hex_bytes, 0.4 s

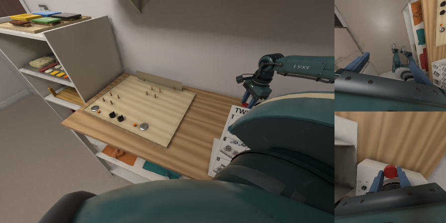R 388 428 468, 0 100 0, -12 0 99, 36. L -413 71 0, 0 100 0, 83 0 56, 110. Base. Head -34 46. Camera 565, 0 72 70, 100 0 0

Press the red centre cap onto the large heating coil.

332783814800800800BF2800800800800800800000800800800800800
